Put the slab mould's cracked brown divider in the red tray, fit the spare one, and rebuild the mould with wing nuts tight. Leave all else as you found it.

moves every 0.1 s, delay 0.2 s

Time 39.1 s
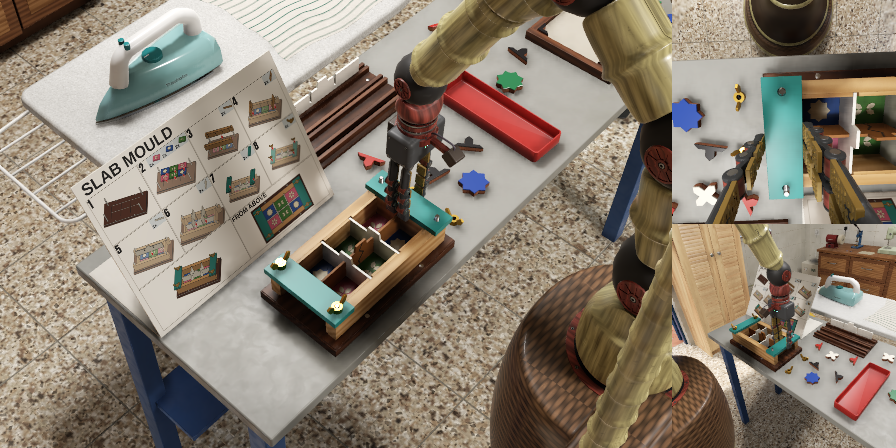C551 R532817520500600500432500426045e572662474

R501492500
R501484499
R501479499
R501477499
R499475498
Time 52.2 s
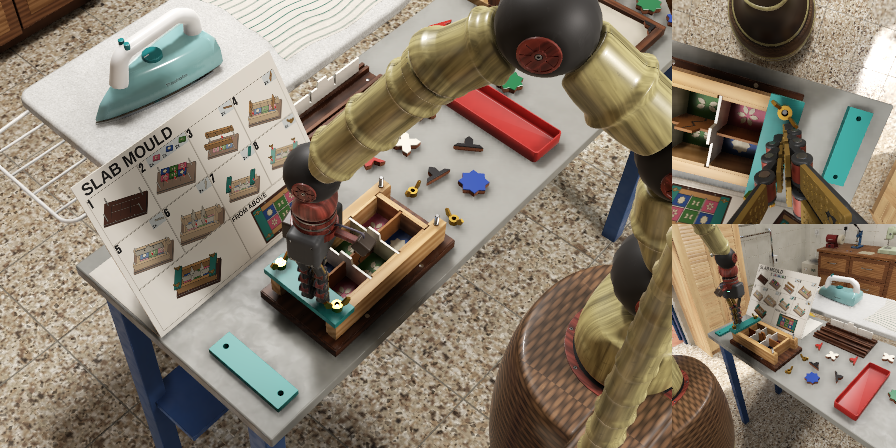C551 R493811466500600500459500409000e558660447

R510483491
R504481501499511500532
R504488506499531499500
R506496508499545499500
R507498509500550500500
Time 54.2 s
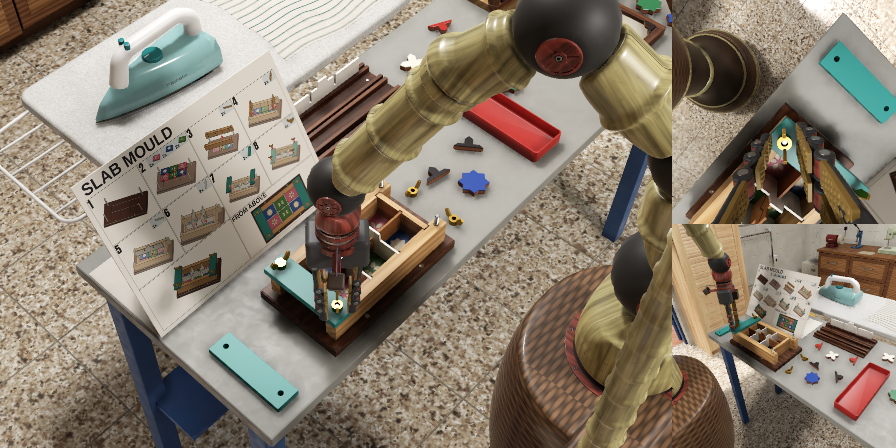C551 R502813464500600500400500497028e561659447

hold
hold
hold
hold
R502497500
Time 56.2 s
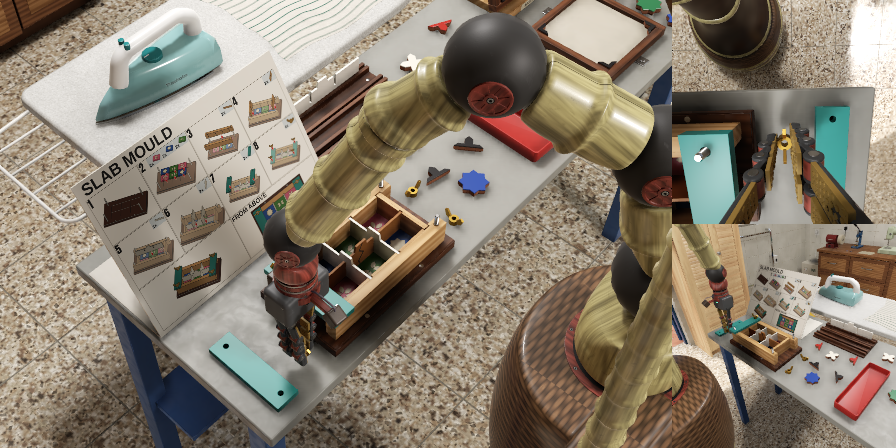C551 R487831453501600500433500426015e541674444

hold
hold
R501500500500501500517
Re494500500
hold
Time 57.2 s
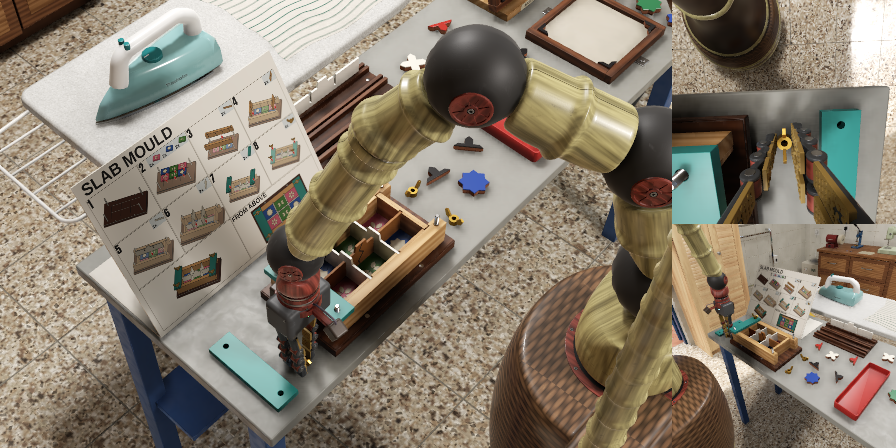C551 R487835453500600500432500426022e539675444

R502492500
R501479500
R501461500
R502445500
R502442501500498500500
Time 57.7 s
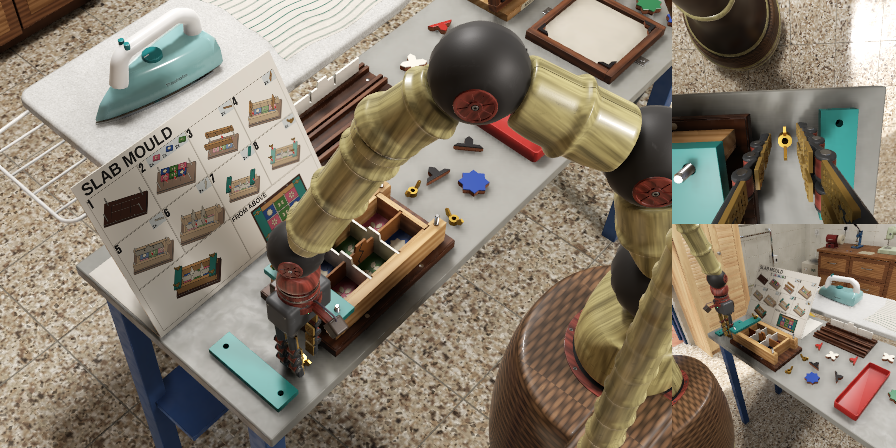C551 R487831453500600500432500426032e541672444

R500450502500495500500
R496466511500493499468
R488480525500491499500
R481490541500489499500
R475494554500487500500
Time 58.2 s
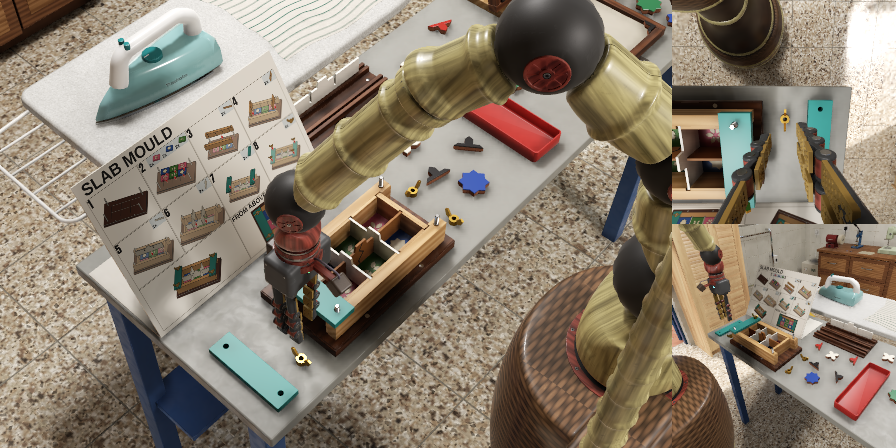C551 R486806456500600500438500421032e555660444

R474496559500487501500
R476496557501487501500
R481500545501490501500
R488507529501493501500
R494515515
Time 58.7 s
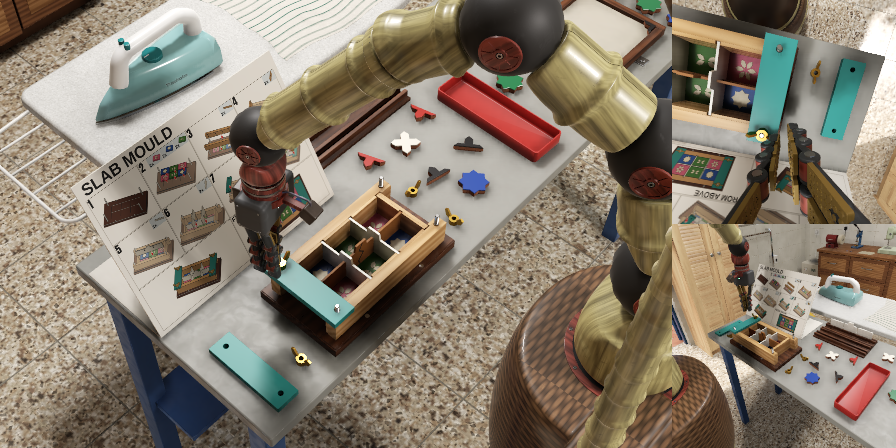C551 R474804481500600499456499410005e548665455

R498519505
R501516501501499500500
R502507500
hold
R502498500
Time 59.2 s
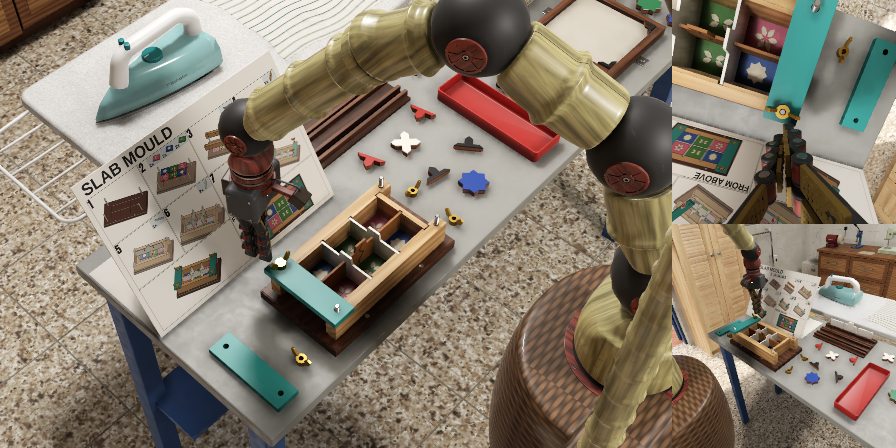C551 R470812489501600499462500408000e542672460

hold
R501499497
R501498493500501501500
R503498489
R505498487
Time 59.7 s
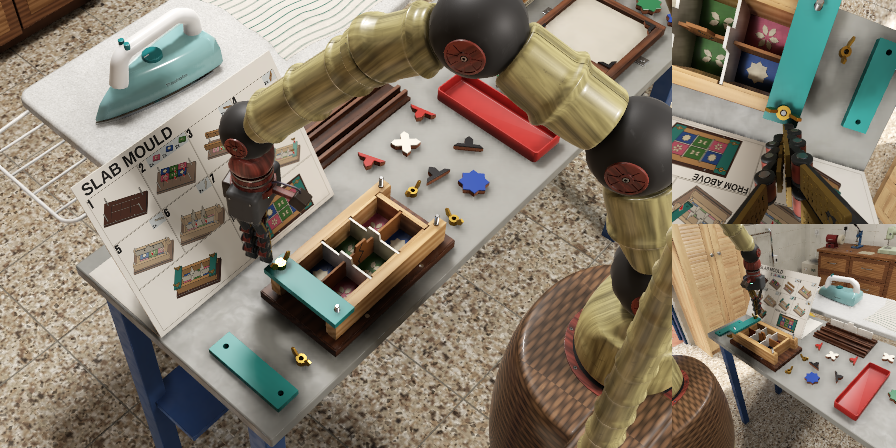C551 R470812489500600500462500407000e541672460

R508498486
R512499485
R518498486
R525498487
R528498493
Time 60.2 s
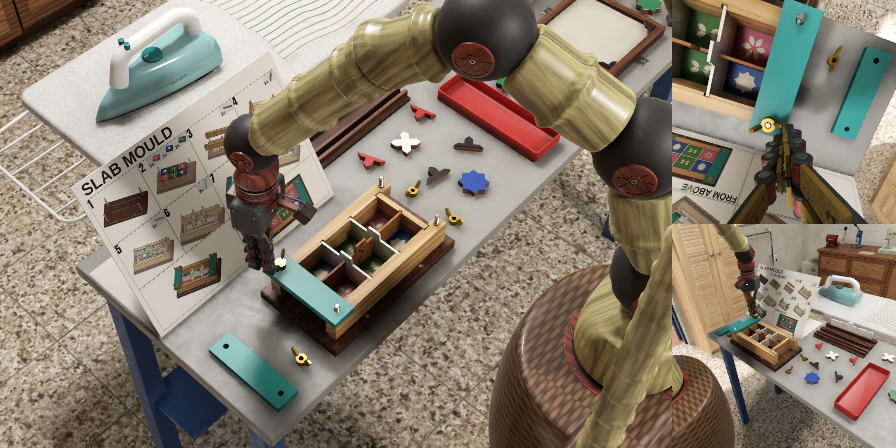C551 R473812482499600500461500408000e545669456

R531499501500500499500
R527498511
R519498519
R508499523
R494499526500501500500
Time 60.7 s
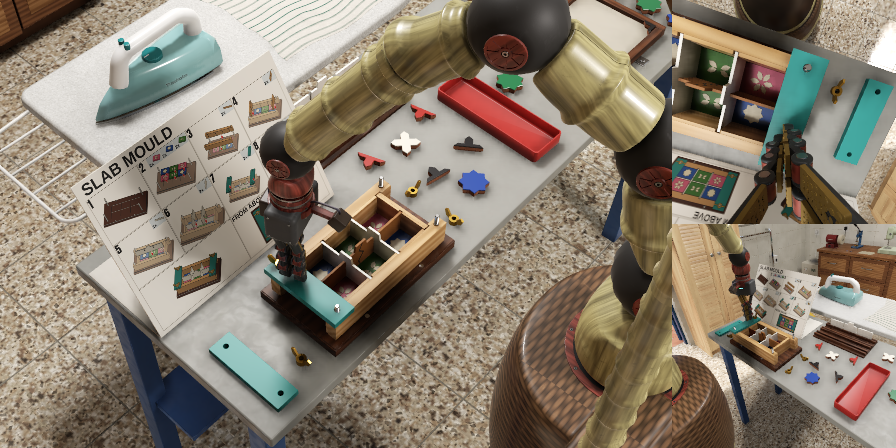C551 R485812481499600500462500408000e551665455

R480498524
R470498519
R466497509
R470498498
R479497487
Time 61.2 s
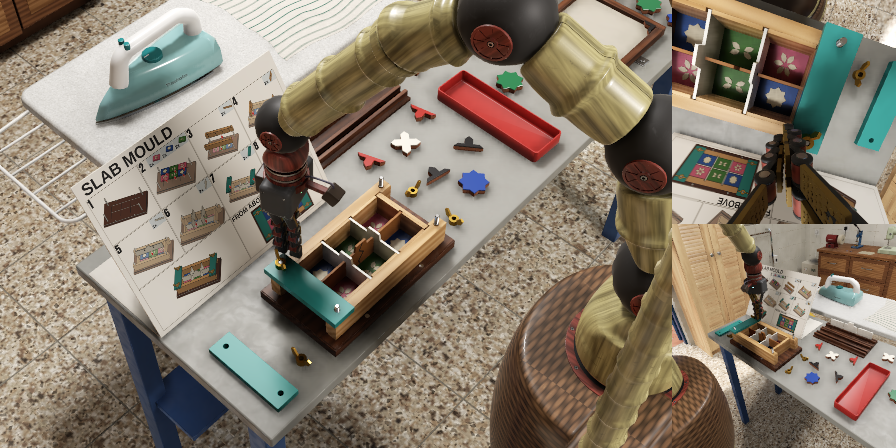C551 R478812493500600500461500408000e545670462

R489497479
R501498474
R511498473
R521499477
R527498484
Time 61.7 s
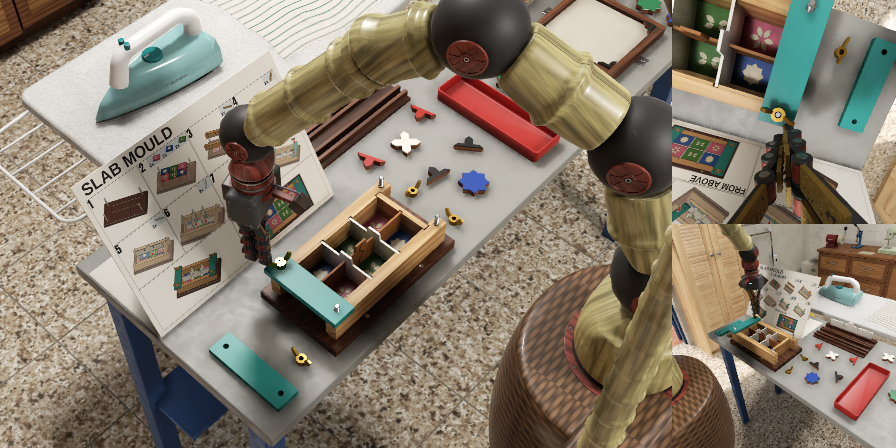C551 R470812486500600500461500408000e542671458

R530498494
R532499502499501499500
R527498511
R518498519
R506498524
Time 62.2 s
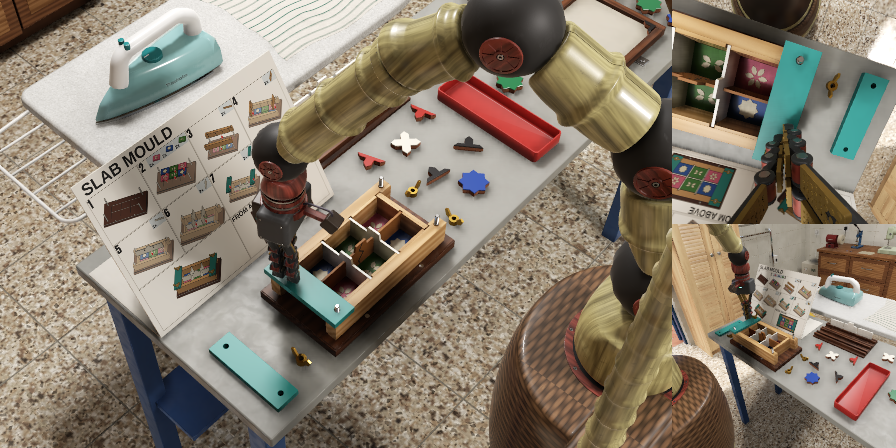C551 R483812479499600500460500408000e550665455

R493499526
R480498524
R470498519
R466497509
R471499497
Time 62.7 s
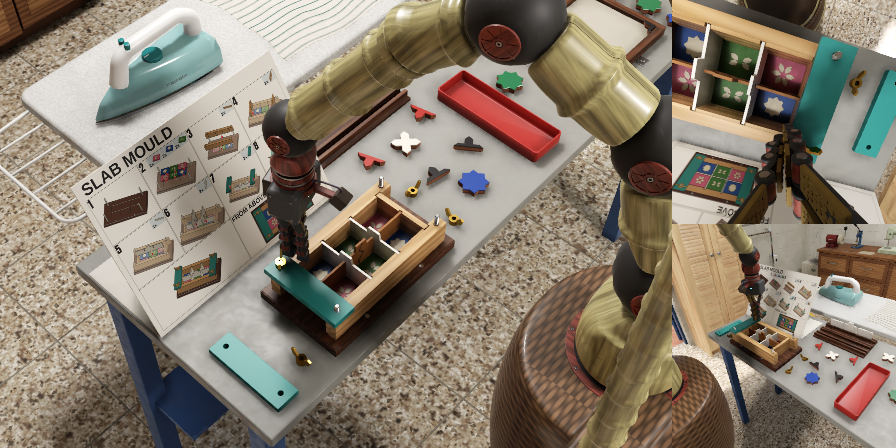C551 R484812491500600499460499408000e549667460

R479498487
R489497479
R501497474
R512498472500501501500
R521498477
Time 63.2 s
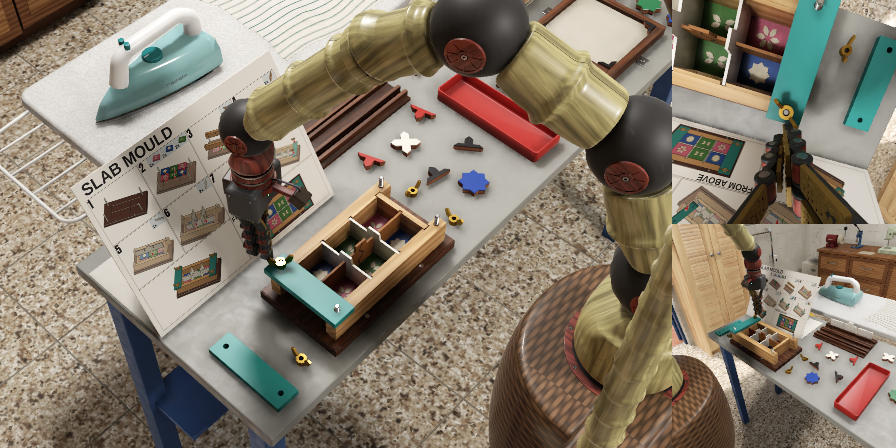C551 R470812489501600500460500408000e542671460

R528498484
R530498494
R532499503
R527498512
R518499520
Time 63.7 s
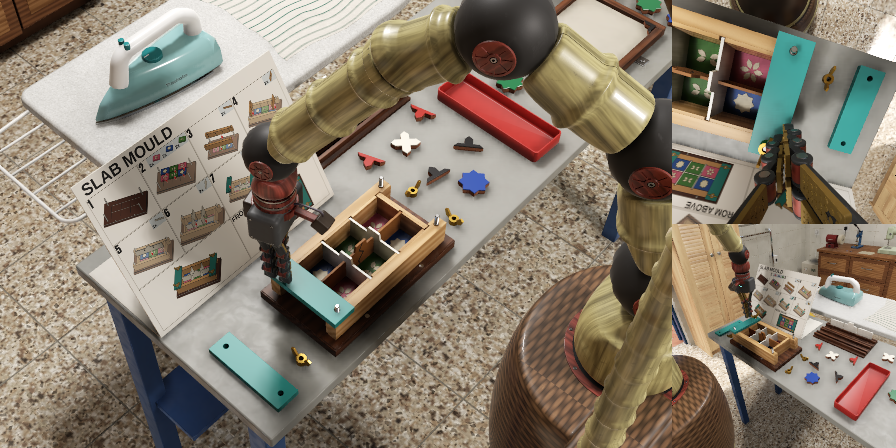C551 R480812479500600500460500409000e549666454

R505499524
R492498526
R479498524
R470498518
R467498508
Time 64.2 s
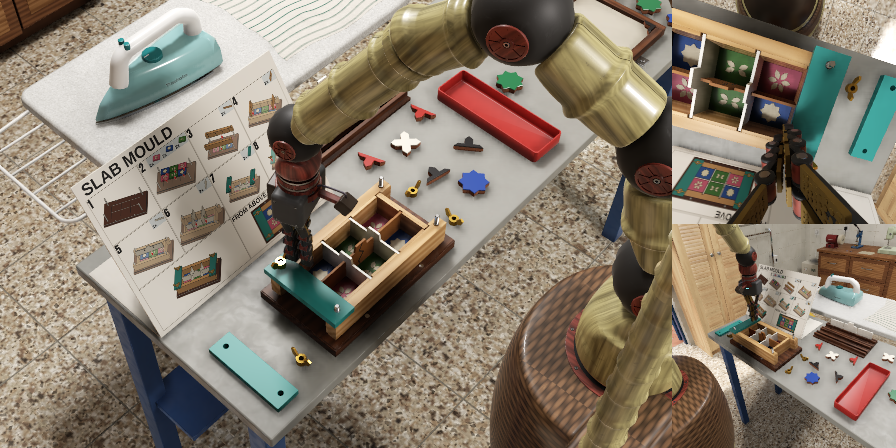C551 R486812488500600499460499409000e551666459

R471498496
R480497487
R490497479
R502498474500501501500
R512498472
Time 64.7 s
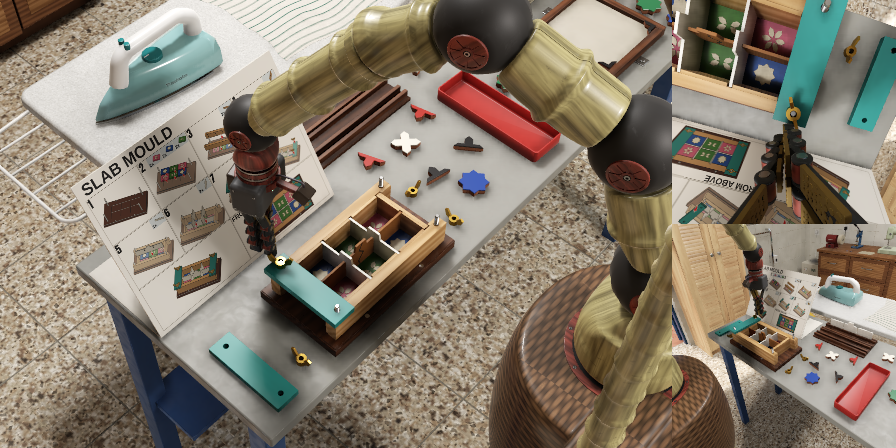C551 R471812491501600500460500409000e542671461

R521498477
R528498485
R530498495
R532499504
R526498512
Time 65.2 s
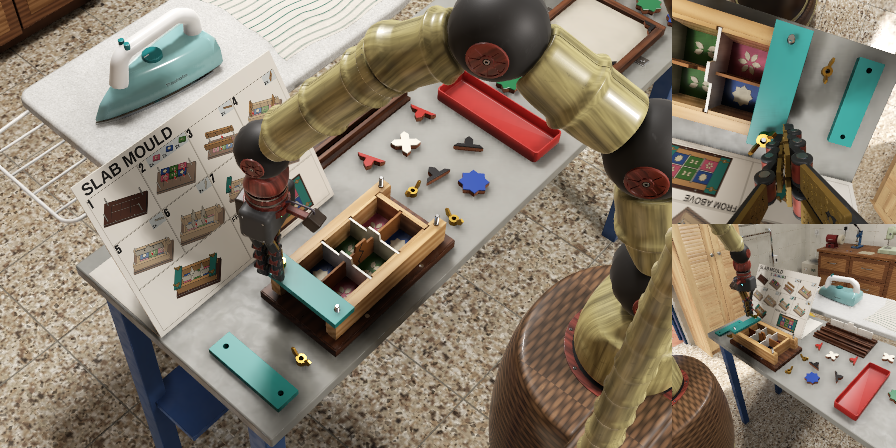C551 R477811479500600500459500409000e547667455

R518498519
R504498524
R491499527
R478498524
R470498518
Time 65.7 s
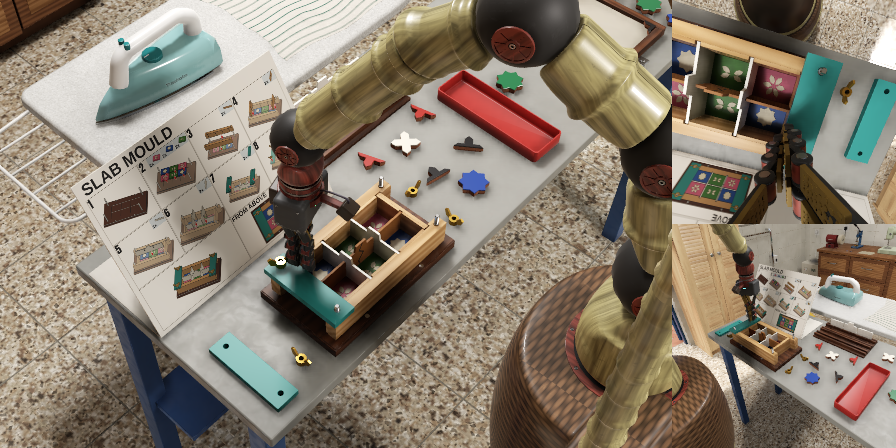C551 R487811486500600499459499409000e552665457

R467498508
R471498496
R480497485501501501500
R491497477
R504498474
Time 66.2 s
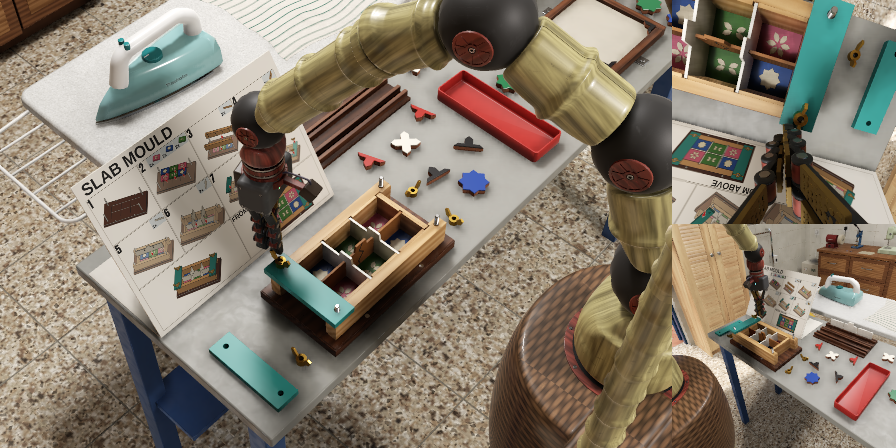C551 R473812493501600499459500409000e544671461

R514498474
R515493481
R509483491
R504481501499511500532
R505488506499531500500
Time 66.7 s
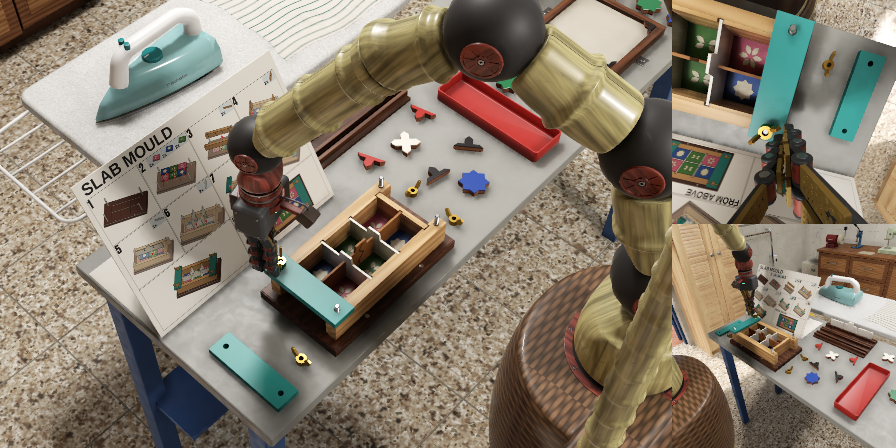C551 R474810480500600501458500409000e547667455

R507496508499545499500
R508498508499550499500
R508497508500551500500
R509497508500551500500
R507497506500540500500
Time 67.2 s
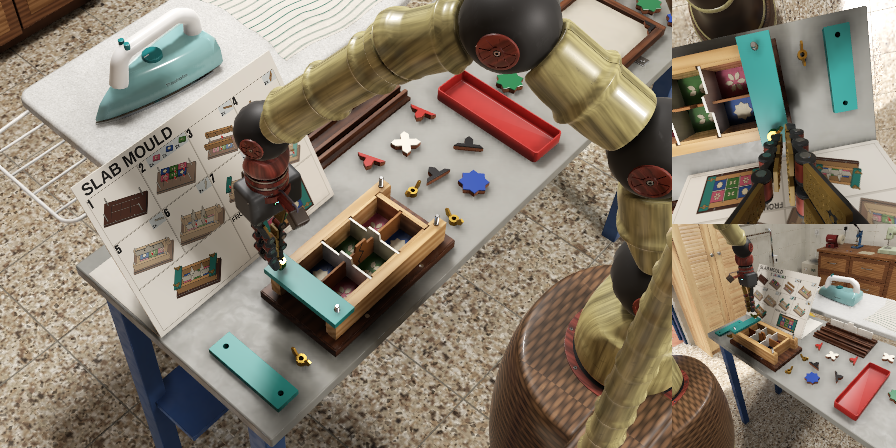C551 R476806483500600500416500445007e549666456

R504498503500520500500
hold
R501498500
R501498500500500500500
hold
